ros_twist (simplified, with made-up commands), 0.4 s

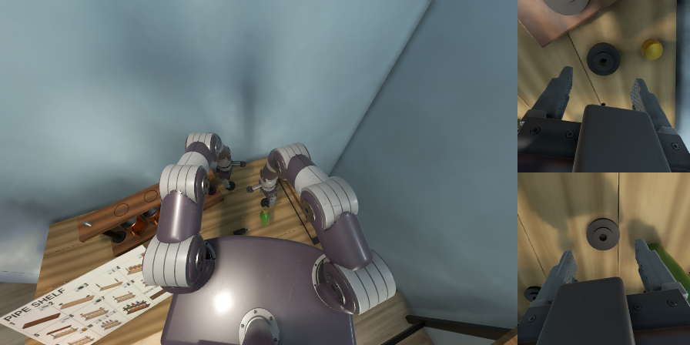R 438 5 82, 0 0 -100, -83 -56 0, 78. L 526 221 83, 0 0 -100, 100 -4 0, 78. Base. Camera 13 8 970, 54 5 -84, 9 -100 0

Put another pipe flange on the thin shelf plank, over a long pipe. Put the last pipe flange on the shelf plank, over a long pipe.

right_twist: {linear: {x: -0.003, y: 0.008, z: -0.117}, angular: {x: -0.02, y: -0.02, z: 0.00}}
right_gripper: {position: 0.078}
left_twist: {linear: {x: -0.001, y: 0.002, z: -0.116}, angular: {x: 0.00, y: -0.01, z: -0.01}}
left_gripper: {position: 0.078}
cmd_vel: {linear: {x: 0.000, y: 0.000}, angular: {z: 0.000}}
